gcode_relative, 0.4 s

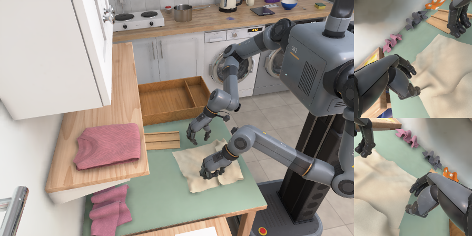R 479 -76 878, -8 2 -100, 99 9 -8, 35, tips 17 21 123, 26 72 124, 6 72 124, -15 72 121. L 469 121 878, -9 -3 -100, -99 6 9, 34, tips 17 -21 123, 26 -72 125, 6 -72 124, -13 -40 66. Base. Camera 681 720 1699, -9 -76 -64, -99 16 -5

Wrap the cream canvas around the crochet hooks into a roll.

T1 G91 G1 X3.6 Y8.1 Z12.7 A0.3 B-1.4 C0.9 S35.6
T2 G91 G1 X5.5 Y-0.7 Z13.1 A-0.4 B-1.4 C0.3 S35.1
